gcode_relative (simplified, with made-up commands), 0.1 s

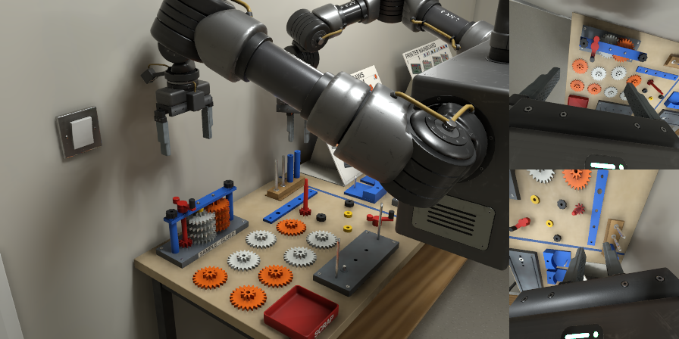R 560 -157 998, -1 0 -100, 92 38 -1, 31. L 600 199 1091, 0 0 -100, 0 -100 0, 110. Base. Camera -152 867 1487, 59 -69 -42, -77 -64 -2

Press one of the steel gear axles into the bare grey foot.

T1 G91 G1 X17.8 Y1.6 Z-12.2 A0.2 B-0.1 C-5.6 S26.7
